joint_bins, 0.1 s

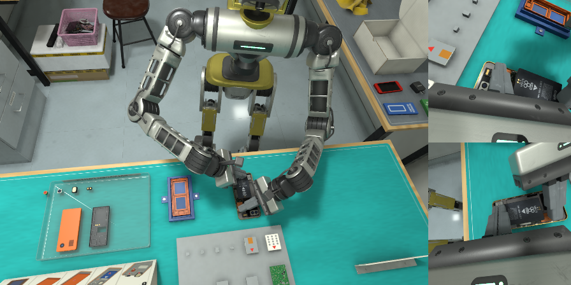R joints 46 25 -51 94 -94 78 -52, 419 11 59, -15 69 -71, 98 22 0, 0. L joints 32 14 -28 89 -124 72 -39, 524 21 25, 29 -68 -68, -92 -38 -2, 0. Torso joints 368. Base. Camera 738 -104 840, -48 2 -88, -7 100 6

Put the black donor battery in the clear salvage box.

128 128 128 128 128 128 128 0 128 128 128 128 128 128 128 1 128 128 128 128
